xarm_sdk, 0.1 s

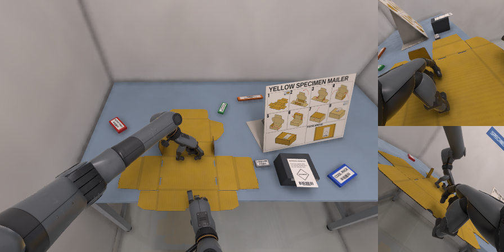R 326 -20 797, 45 5 -89, 89 12 45, 25, tips 17 18 108, 27 75 109, 6 44 75, -13 41 67. L 528 -1 786, -33 -1 -95, -18 98 5, 25, tips 17 -17 107, 27 -75 109, 6 -44 75, -13 -40 67. Base. Head 0 50. Camera 127 -1 1493, 64 0 -77, 0 -100 0
right.set_servo_cartesian([326.1, -20.2, 796.7, 153.3, 0.7, 97.2])
right.set_gripper_position(224)
right.move_thumb(17.4, 17.9, 107.5)
right.move_index(26.5, 75.0, 109.1)
right.move_middle(5.6, 44.2, 74.7)
right.move_ring(-13.1, 40.6, 66.7)
left.set_servo_cartesian([528.3, -1.5, 785.9, 176.9, -18.8, -168.6])
left.set_gripper_position(224)
left.move_thumb(17.3, -17.5, 107.3)
left.move_index(26.5, -74.7, 109.1)
left.move_middle(5.6, -43.9, 74.8)
left.move_ring(-13.1, -40.1, 66.7)
base.move(0.0, 0.0, 0.0)
head.move(0.1, 50.0)

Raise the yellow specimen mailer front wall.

right.set_servo_cartesian([330.6, -18.8, 776.4, 148.5, 0.3, 97.7])
right.set_gripper_position(229)
right.move_thumb(17.4, 17.4, 108.1)
right.move_index(26.5, 74.7, 109.3)
right.move_middle(5.6, 44.2, 75.5)
right.move_ring(-13.2, 40.6, 67.1)
left.set_servo_cartesian([528.3, -0.3, 777.1, 176.9, -18.6, -168.6])
left.set_gripper_position(225)
left.move_thumb(17.3, -17.3, 107.3)
left.move_index(26.7, -75.5, 109.2)
left.move_middle(5.6, -43.9, 75.2)
left.move_ring(-13.1, -39.8, 66.1)
